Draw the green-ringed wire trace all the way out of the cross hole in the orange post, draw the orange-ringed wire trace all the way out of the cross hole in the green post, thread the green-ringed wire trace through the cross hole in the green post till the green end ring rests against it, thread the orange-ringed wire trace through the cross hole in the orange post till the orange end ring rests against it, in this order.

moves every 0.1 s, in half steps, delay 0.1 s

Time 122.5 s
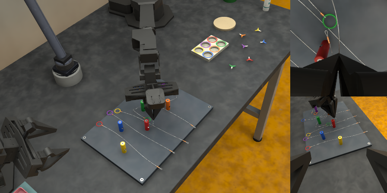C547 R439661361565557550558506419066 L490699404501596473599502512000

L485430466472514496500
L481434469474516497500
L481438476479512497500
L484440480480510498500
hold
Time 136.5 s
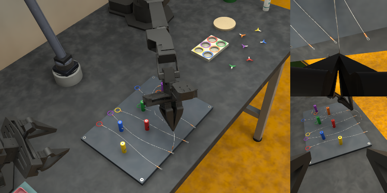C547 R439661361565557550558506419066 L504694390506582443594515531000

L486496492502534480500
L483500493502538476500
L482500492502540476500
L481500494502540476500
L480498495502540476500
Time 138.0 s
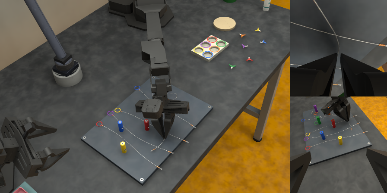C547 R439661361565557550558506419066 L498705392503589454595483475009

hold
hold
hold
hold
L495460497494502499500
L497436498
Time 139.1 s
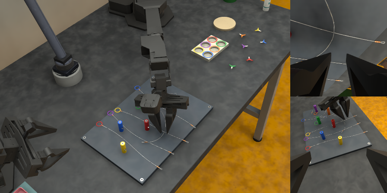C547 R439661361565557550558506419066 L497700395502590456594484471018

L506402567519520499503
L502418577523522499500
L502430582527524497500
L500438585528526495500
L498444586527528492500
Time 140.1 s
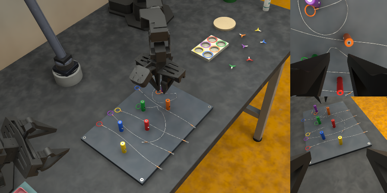C547 R439661361565557550558506419066 L496689425501600497578498437021

L475476578515536474500
L477484574512538475500
L481498567510538474500
L486510557508536477500
L491516545505532480500
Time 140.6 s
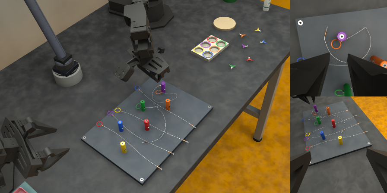C547 R439661361565557550558506419066 L492692441518598511560498420021

L494512531502526485500
L496502519497518489500
L499488506494512494500
hold
hold
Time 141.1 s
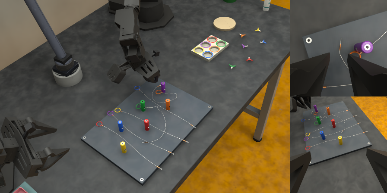C547 R439661361565557550558506419066 L491700448529595513546498411021

L498470495
L498470495493502501488
hold
hold
hold
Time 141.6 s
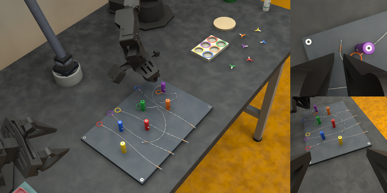C547 R439661361565557550558506419066 L491701449530595513545498411008

hold
L501472494488502505500
L503478495483502509500
L507484495474504518500
L511492497468504524500
L513496498464506528500
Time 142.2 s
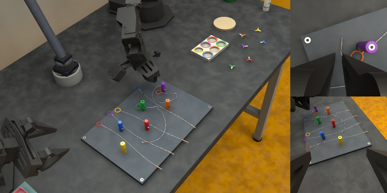C547 R439661361565557550558506419066 L491702449525597507544495410008

L513500498466506527500
L508508498475504520500
L506516497486502513500
L505512496
L503504495
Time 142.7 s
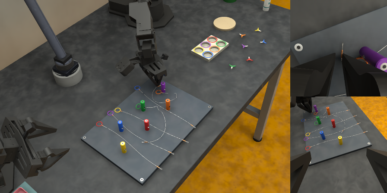C547 R439661361565557550558506419066 L492707449511599493542489410008

L502500497
hold
L502498497497500501491
hold
L502498497
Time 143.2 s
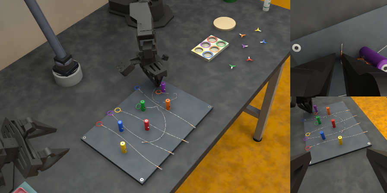C547 R439661361565557550558506419066 L492708450510599492542489410004

hold
hold
L504498497
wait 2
L500470491495500497500
L499444486493500496500
L499420486495498493500
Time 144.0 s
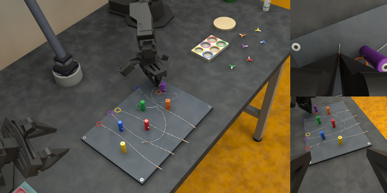C547 R439661361565557550558506419066 L492708449510599491542488410001

L495396481497498489500
L494374483500498484500
L493360487505498480500
L492350489509498475500
L493346492513500473500
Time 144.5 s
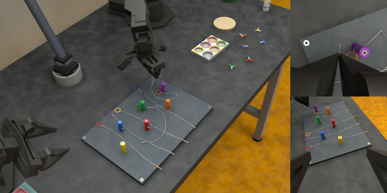C547 R439661361565557550558506419066 L493696449519598498542491410001

L495340493517500470500
L497342496517500470500
L502348497517504470500
L506356497515508474500
L508372493510514478500
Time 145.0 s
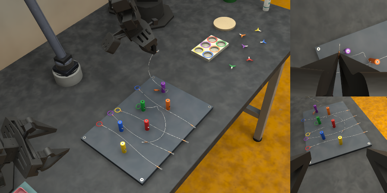C547 R439661361565557550558506419066 L492669449537592512541495409001

L510388490506520481500
L513406482502528485500
L516420475500534488500
L520434468497540494500
L526446462496542495500
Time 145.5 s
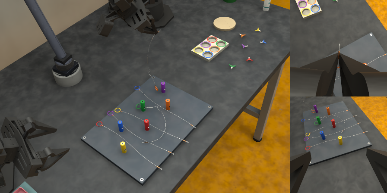C547 R439661361565557550558506419066 L495650446550586512525499403001

L528456458492542498500
L534464455492542498500
L536470452491540500500
L535474451491540500500
L531478449491540500500
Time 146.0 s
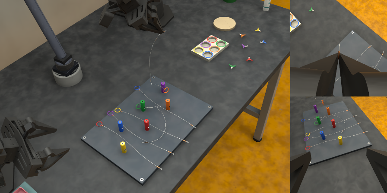C547 R439661361565557550558506419066 L499645438553585497495500400001

L531480449491540500500
L531480449491540500500
L535482451491538500500
L534492452493536501500
L532504456496534500500
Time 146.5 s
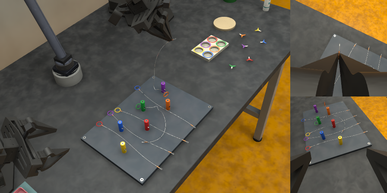C547 R439661361565557550558506419066 L505645429549585481467499406001

L528510458496530500500
L525514464497526498500
L520518472498520499500
L517518482499514497500
L512506491497508498500
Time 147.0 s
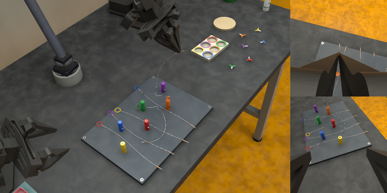C547 R439661361565557550558506419066 L509649421545585471448498414001

L510494499
L505482503494500499500
L506472506
hold
hold
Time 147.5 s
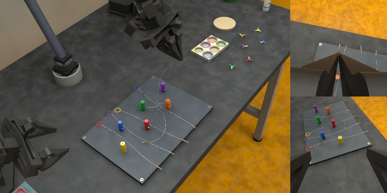C547 R439661361565557550558506419066 L510654419544585471445500416001

hold
hold
hold
hold
hold
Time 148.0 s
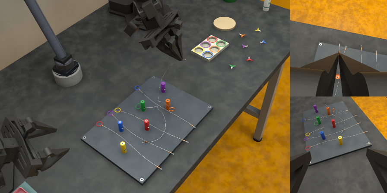C547 R439661361565557550558506419066 L510654419544585471445500416001

hold
hold
hold
hold
hold
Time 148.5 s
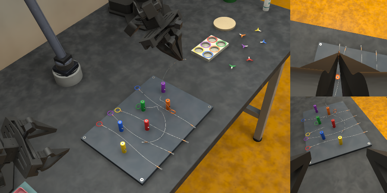C547 R439661361565557550558506419066 L510654419544585471445500416001

hold
hold
hold
hold
hold
